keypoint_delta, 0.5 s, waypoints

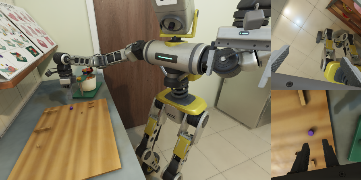R -375 353 667, -3 100 -1, -30 0 95, 28. L 257 132 339, 0 100 0, -67 0 74, 110. Base. Camera 441, -1 44 90, 100 3 0

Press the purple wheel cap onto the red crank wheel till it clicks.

R491541484507501501507501501 L500500500
